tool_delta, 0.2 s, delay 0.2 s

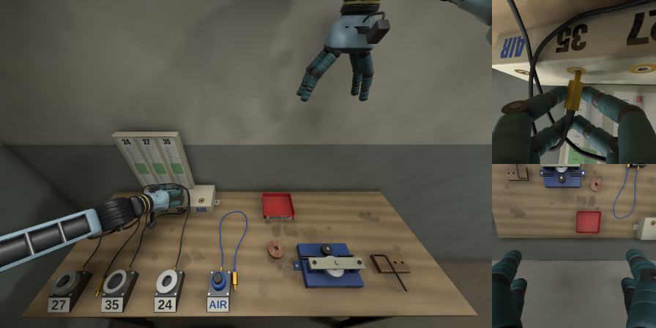R 199 125 396, 0 100 0, -100 0 -1, 112, tips 19 -66 131, 19 66 131, -19 66 131, -19 -66 131. L -254 488 397, 34 55 76, -93 10 35, 11, tips 18 14 131, 19 -13 131, -19 -7 128, -19 5 128. Base. Camera 582, 0 66 75, 100 0 0

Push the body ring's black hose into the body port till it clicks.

R500500500500500500500 L501502503506500491489t500489496i500516493m500507497r500492496 B500500500
